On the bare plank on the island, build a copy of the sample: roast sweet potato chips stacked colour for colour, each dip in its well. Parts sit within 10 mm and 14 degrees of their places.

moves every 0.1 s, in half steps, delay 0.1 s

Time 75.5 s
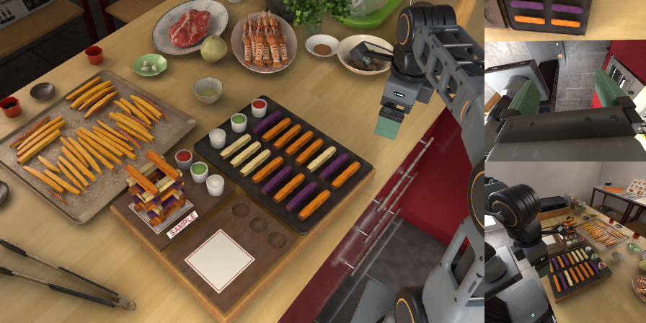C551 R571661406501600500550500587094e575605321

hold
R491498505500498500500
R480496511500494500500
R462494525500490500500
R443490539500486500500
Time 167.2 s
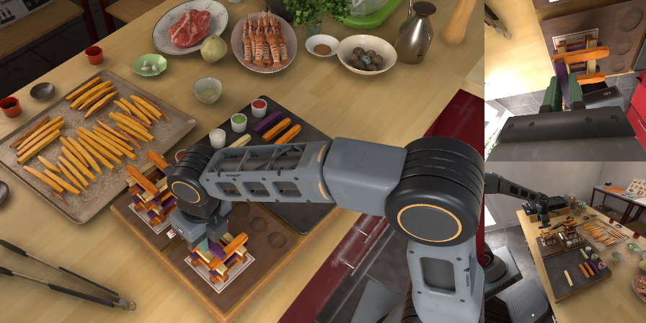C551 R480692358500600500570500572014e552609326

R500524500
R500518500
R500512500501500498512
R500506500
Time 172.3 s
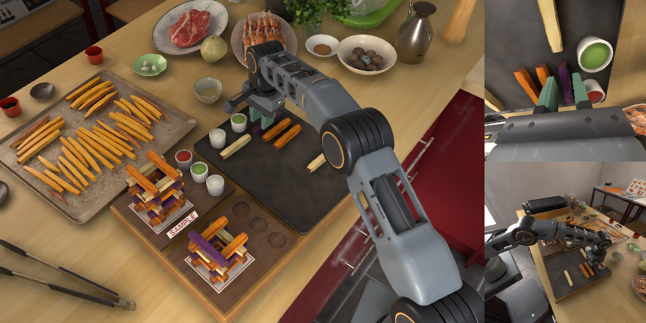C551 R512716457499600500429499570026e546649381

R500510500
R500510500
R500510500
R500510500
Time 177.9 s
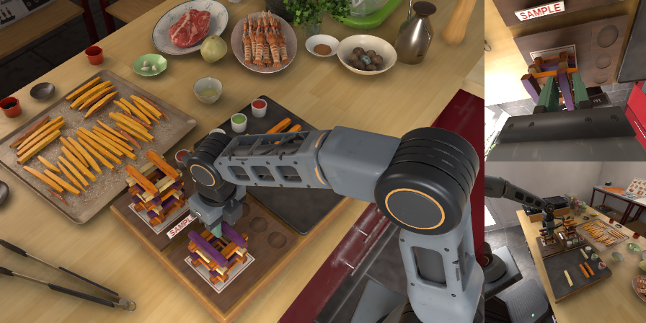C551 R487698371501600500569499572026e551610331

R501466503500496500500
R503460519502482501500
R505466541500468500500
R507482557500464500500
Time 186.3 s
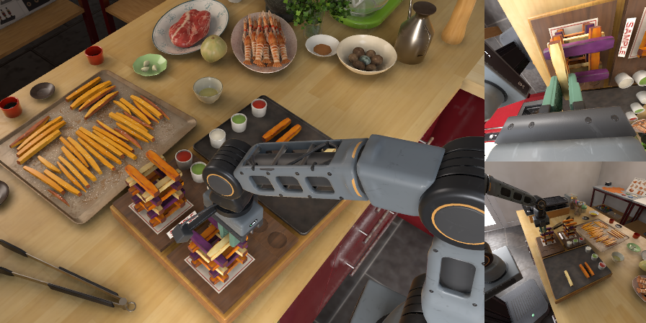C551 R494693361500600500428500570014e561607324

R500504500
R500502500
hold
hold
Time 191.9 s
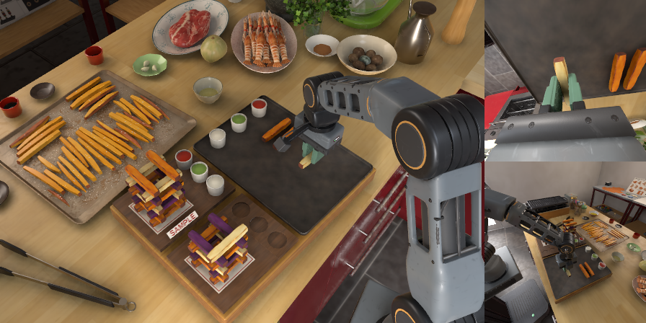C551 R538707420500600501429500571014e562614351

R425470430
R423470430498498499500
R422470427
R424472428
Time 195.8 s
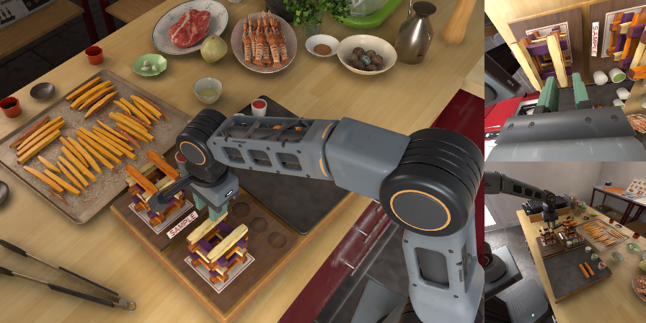C551 R485686375500600501428500570026e552610331

R551528588500500500500
R552528586
R551528588
R549530587
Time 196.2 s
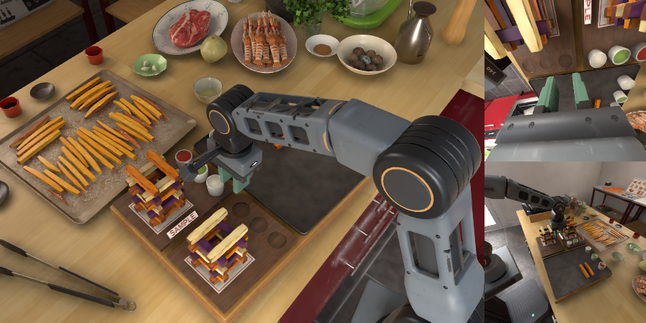C551 R496691393500600500428500569026e553612338

R549530587
R551530588
R551530586
R551530586
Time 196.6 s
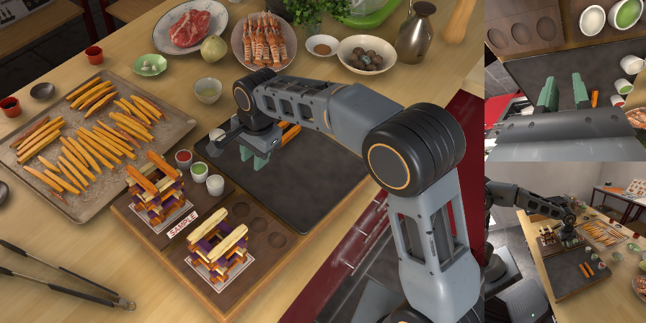C551 R507698412500600499428500569026e552616348

R549530587
R549532587
R548534584
R545538575
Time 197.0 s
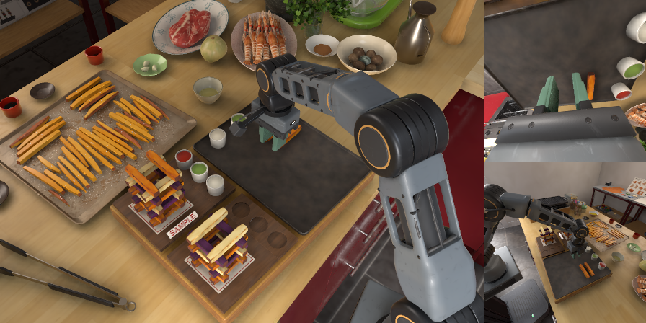C551 R518704431500600499428500569026e552623361

R537538563
R523534544
R513528527
R506520511
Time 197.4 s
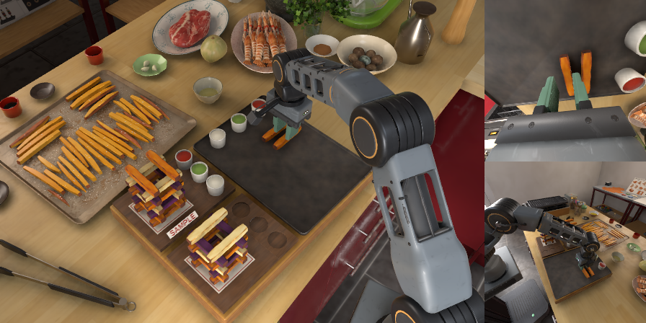C551 R526712445500600499428500569026e554631371

R503512503
R500506500
hold
hold
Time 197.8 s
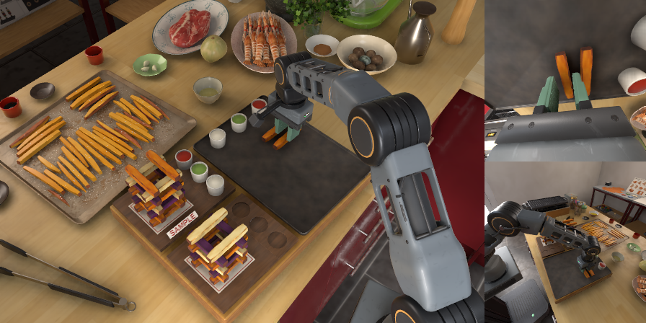C551 R527715446500600500428500569026e554633373

hold
R500502500500498500500
R502506501500496500500
R502508501500496500500
R502510501500496500500
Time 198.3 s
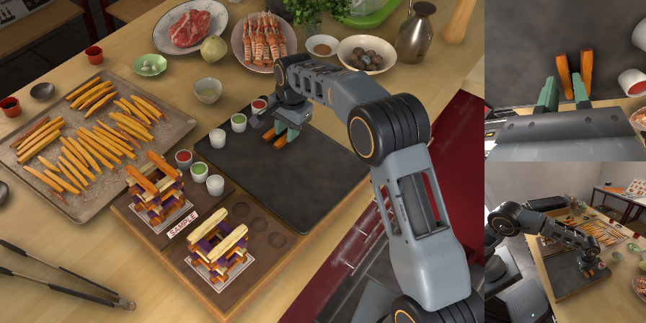C551 R527716446500600500427500568026e554633373

R500510500
R500512500
R500512500
R500510500
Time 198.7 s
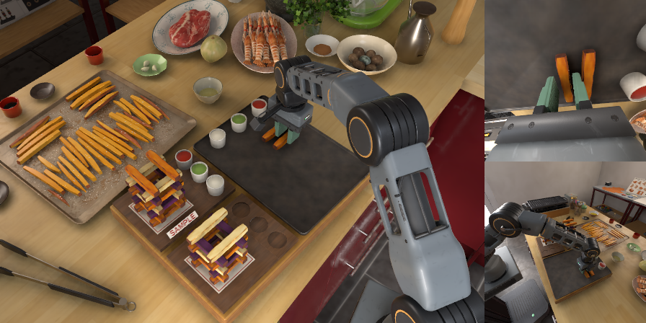C551 R527718446500600500426500567026e553634373

R500508500500500500486
hold
R500502500
hold
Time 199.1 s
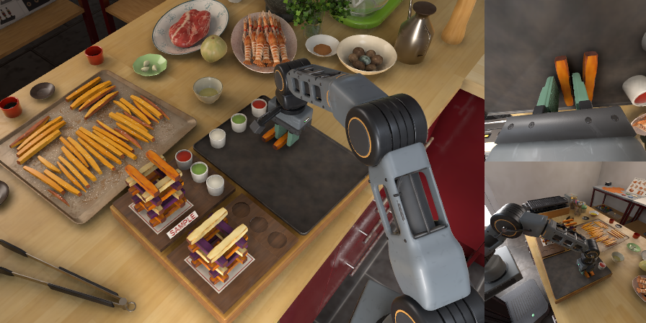C551 R527720446500600500426500567026e553635374

hold
hold
hold
hold
R500484500500502500500
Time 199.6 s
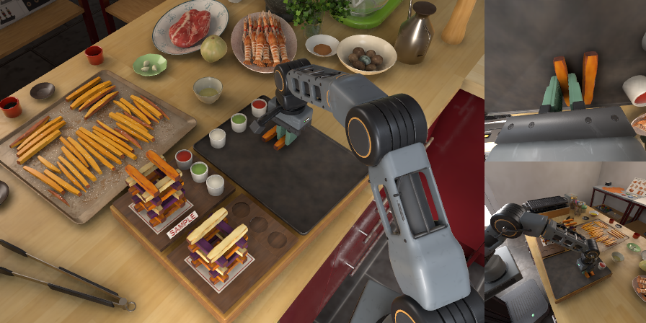C551 R527720447500600500426500567014e553635374

R498464495500506500500
R490446481500518500500
R482438465500530500500
R473442450500536500500
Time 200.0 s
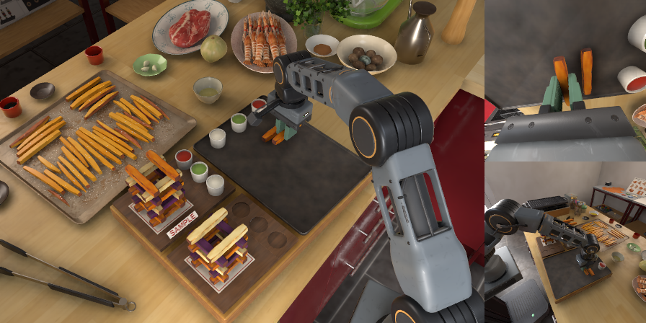C551 R526711444500600500433500574014e554632371

R467454437499536502500
R463462431497538501500
R462468428498538499500
R461474426498536499500
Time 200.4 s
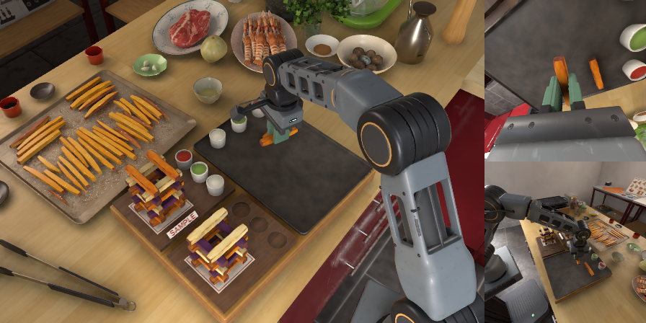C551 R518701430499600500456500590014e554622360

R461478426498536499500
R461478426500536500500
R461478426500536500500
R461478426498536499500
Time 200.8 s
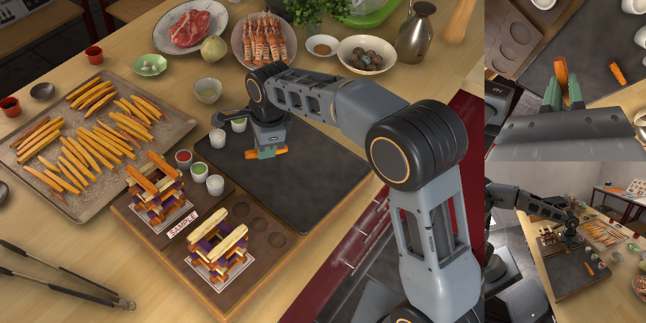C551 R510697414500600501482499598014e554616349

R459478425497538501500
R459478425497538501500
R461478426498536499500
R461478426498536499500
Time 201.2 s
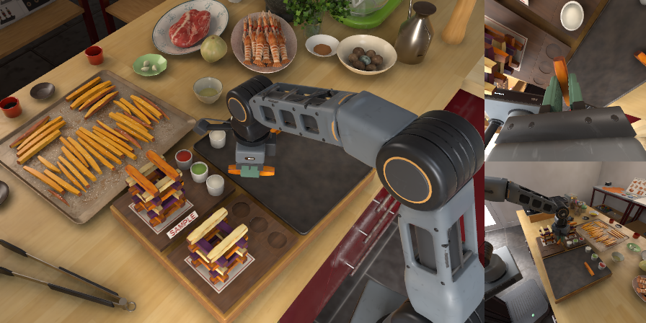C551 R501692398500600500510500599014e554612340

R461480426500536500500
R461478426500538500500
R461478426497538501500
R461478426497536501500
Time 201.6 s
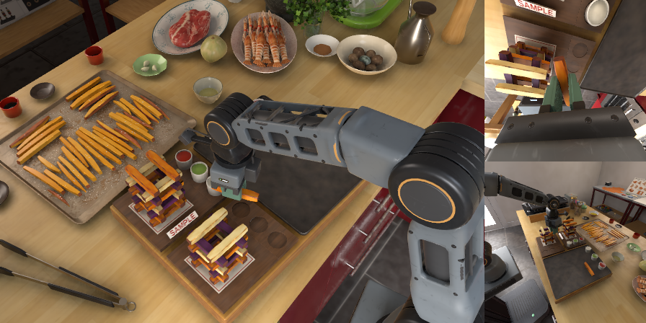C551 R493687381500600501537499593014e556609332

R461480426498536499500
R461482426498536499500
R463484431500534500500
R472490447499526502500
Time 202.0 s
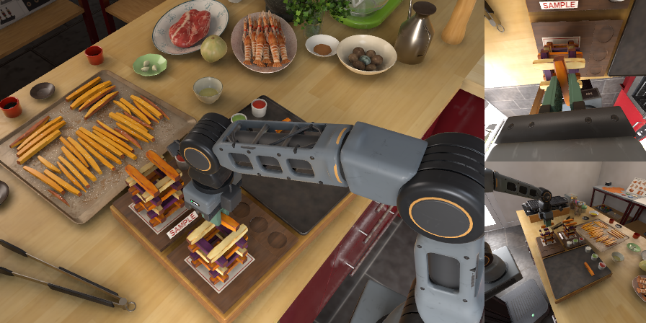C551 R485683365500600501561499579014e556608327

R480498464497518501500
R489504480498510499500
R493508491
hold
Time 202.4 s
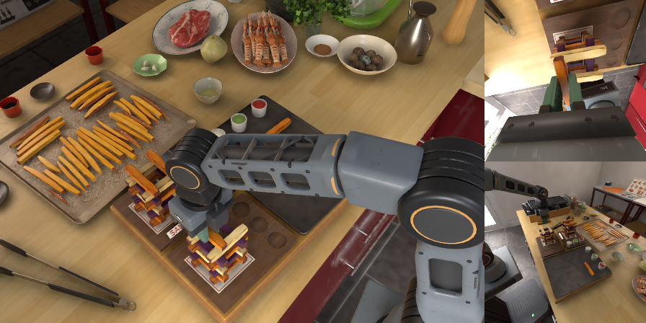C551 R481683358500600500570499572014e555608325

hold
hold
R502512501499500502500
R502524501
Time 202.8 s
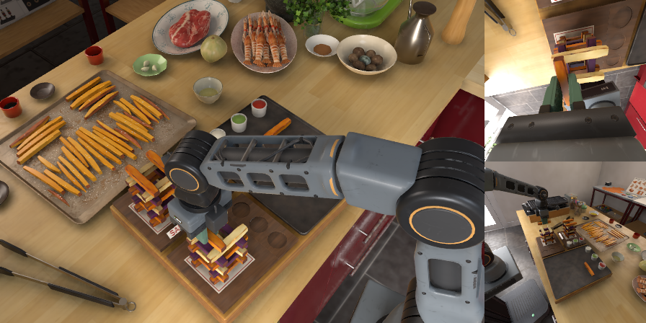C551 R480683358500600500570500572014e555608325

R502528501
R500526500
R499520502
R500512500500500500512
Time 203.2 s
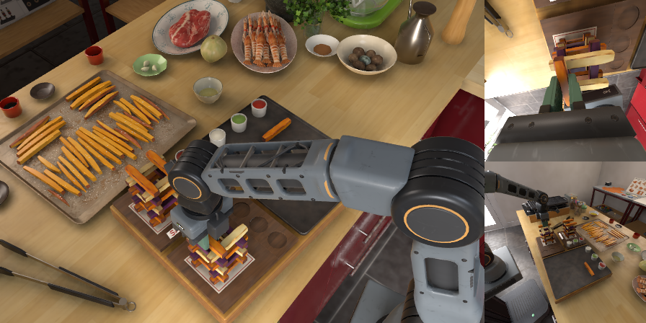C551 R481689358500600500570500572014e554609326

hold
R500502500
hold
hold
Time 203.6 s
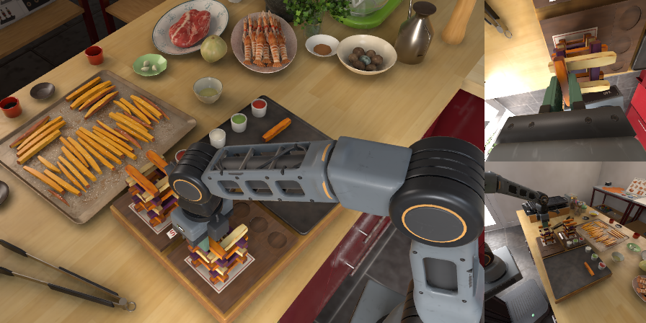C551 R481690358499600500570500572017e553609326

hold
hold
hold
R500484500
R501468503500496500500
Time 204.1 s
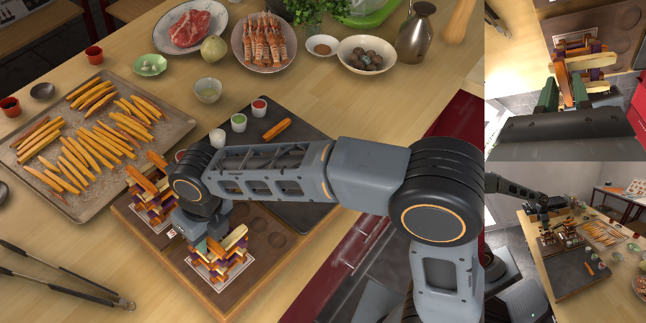C551 R481690358500600500570500572026e553609326

R510460519500486500500
R516464539500478500500
R525484560500470500500
R531504577500464500500
